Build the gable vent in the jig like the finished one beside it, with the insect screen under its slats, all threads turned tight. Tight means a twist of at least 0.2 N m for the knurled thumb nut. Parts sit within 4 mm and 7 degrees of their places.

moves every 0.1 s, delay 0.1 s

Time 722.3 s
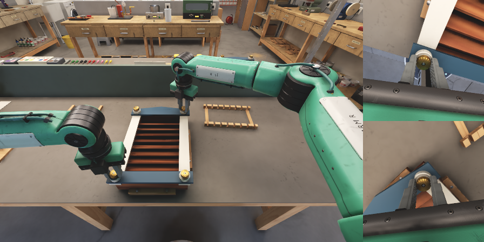C544 R503612387501600500578499438025e578548333 L447612307500600500600500506025e356553292 E500544

R501499499501558502500 L501499499500559499500
R501499499501558501500e498495500 L501499499500559500500
R501499499501557501500 L501499499500559500500
R501499499501558501500 L501498499500559499500
R501499499501558501500 L501498499500559499500e500499499
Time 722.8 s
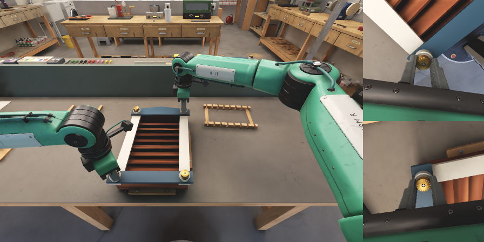C544 R503613387500600499486499401025e578547333 L447612307500600500553500415025e356553292 E500544

R501499499501558500500 L501498499500559499500
R501499499501558500500 L501498499500559500500
R501499499501558500500e496493500 L501499499500559500500
R501499499501559501500 L502499499500560500500
R501499499501558501500 L502499499501560499500e500500500
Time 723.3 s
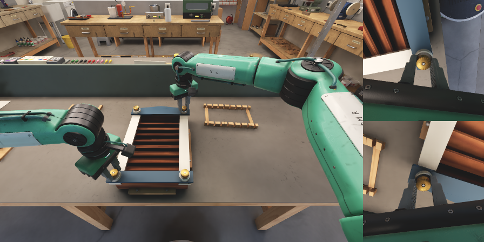C544 R503612386500600500407500462025e578544332 L447611307500600500453500412025e356553292 E500544

R501499499501559500500 L501499499501560499500
R501498499501559500500 L501499500501559500500
R501498499501558501500 L501499499500560500500e500498501
R501498499501558501500 L501499499500560500500
R501499499500559501500 L501499499500560499500
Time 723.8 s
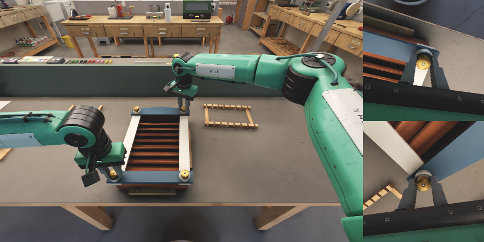C544 R503612387500600500420500561026e577542332 L447611307500600500400500498026e357553292 E500544

R501499499500559501500 L501499498500560499500
R501499499501547501500e496494500 L501499499500547499500e501499499
R501499499501524500500 L501499499501525500500
hold
L501499499500501500500
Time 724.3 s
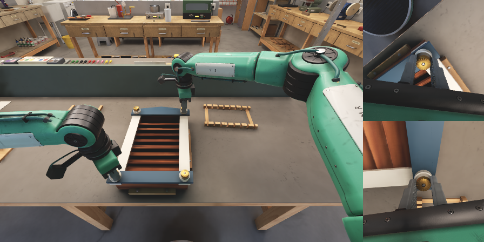C544 R503612387501600500490500600025e576539332 L447612308500600500432500574025e356553292 E500544

R501498499500502501500
hold
hold
R501499499500508500500 L501499499500508500500
R501498499500515500500 L501499499500514500500
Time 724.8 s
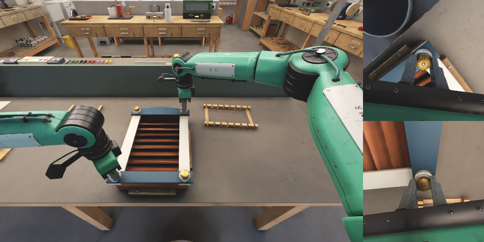C544 R503612386500600500492500600025e576539332 L447611307500600500433500574025e356553292 E500544

R501498499501512500500 L501499499500512500500
hold
R501499499500502500500
hold
hold
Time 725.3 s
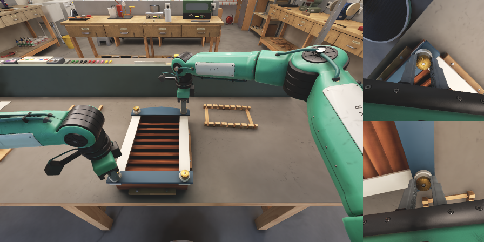C544 R503612386501600500506500600025e576539332 L447611308500600500444500583024e356553292 E500544

R501499499500500501515 L501499499500501500516
hold
hold
hold
hold
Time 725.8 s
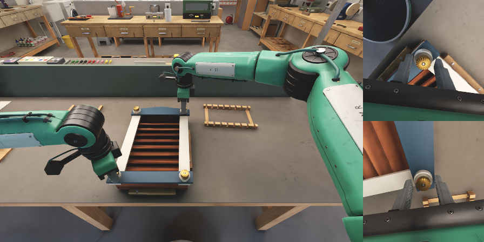C544 R503612387500600500506500600040e576539332 L447611308500600500444500583040e356553292 E500544

hold
R501496499 L501496499
R502479498 L501479499
R505463496 L498462500500498500500
R518463485501498500500 L488461506500489500500
R533475474500495500503 L477470513500479500503
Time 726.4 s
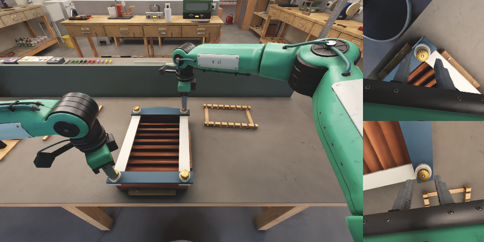C544 R504603385500600500506500600040e578535330 L446602308500600500442500582040e356550291 E500544

R546485467500493500500 L468479518500473500500
R551490463500492500500 L465482521500470501500
R552492461499492499500 L463484521500469501500e487498473
R552492460499492499500 L463484521500469501500e488497475
R552492461499492500500 L463484521500469500500
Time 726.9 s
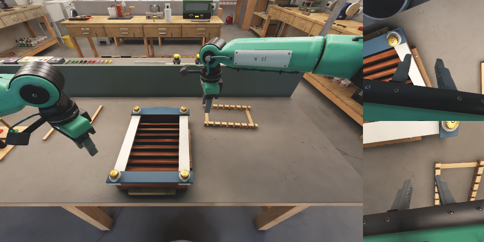C544 R528596368500600501493499600043e603528321 L428591318500600500410500543043e348548277 E500544

R553492460499492500500 L465485520500471500500
R553493461499492500503e550501462 L478490512500481501500
R552493461499492500500e547502459 L493496504
R553492460499492499500
R553493460499492499500
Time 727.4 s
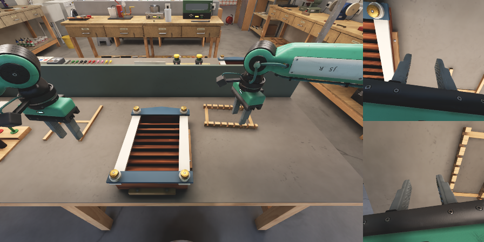C544 R554592348500600501479499598046e631527302 L416587325500600500401500510043e344548269 E500544

R552493460499492500500
R552492460500492500500
R552492460500492499500
R548493463499493499500
R531496476499495500500
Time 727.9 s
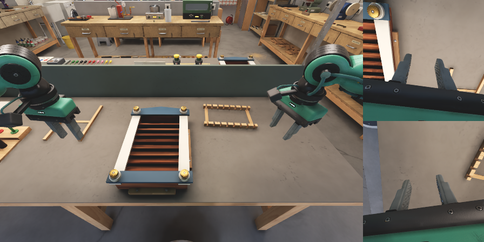C544 R580588328500600501465499594046e652536274 L416587325500600500401500511043e344548269 E500544

R512498491
hold
R499500500499500499500
hold
hold
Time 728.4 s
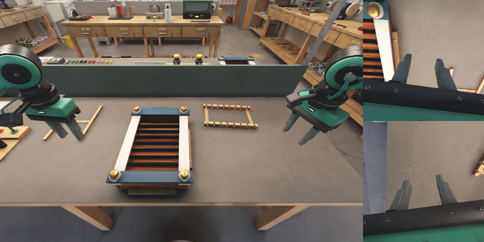C544 R586588325500600500462500593046e657540265 L416587326500600500401500511043e345548269 E500544

L500498498
hold
L499499498
hold
hold
